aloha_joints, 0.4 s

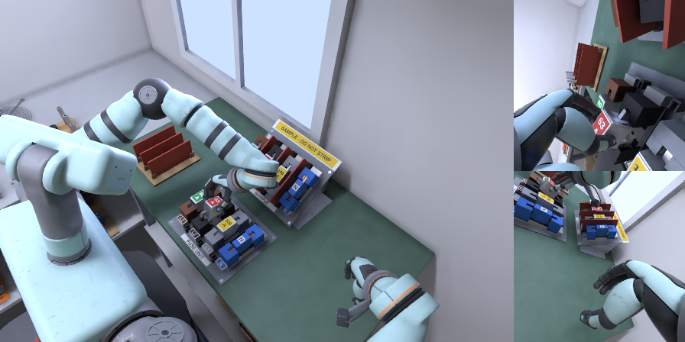R joints 73 114 -54 111 -68 67 128, 459 -366 151, 0 0 -100, 67 74 0, 37, tips 12 14 104, 18 64 105, 3 65 105. L joints 132 23 -108 84 -97 139 -82, 400 27 90, -50 2 -87, -2 -100 -1, 23, tips 13 -21 104, 17 -57 105, 4 -57 106. Torso joints 155. Base. Camera 145 -424 803, 44 49 -76, 74 -67 0
[2.306, 0.399, -1.888, 1.468, -1.685, 2.431, -1.430, 0.29, 0.013, -0.021, 0.104, 0.017, -0.057, 0.105, 0.004, -0.057, 0.106, 1.280, 1.991, -0.934, 1.941, -1.181, 1.167, 2.239, 0.46, 0.012, 0.014, 0.104, 0.018, 0.064, 0.105, 0.003, 0.065, 0.105, 0.155, 0.000, 0.000, 0.000]

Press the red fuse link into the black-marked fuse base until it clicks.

[2.291, 0.421, -1.843, 1.535, -1.711, 2.360, -1.283, 0.11, 0.015, -0.047, 0.094, 0.017, -0.041, 0.100, 0.004, -0.046, 0.102, 1.280, 1.991, -0.934, 1.942, -1.182, 1.167, 2.240, 0.46, 0.012, 0.014, 0.104, 0.018, 0.064, 0.105, 0.003, 0.065, 0.105, 0.155, 0.000, 0.000, 0.000]
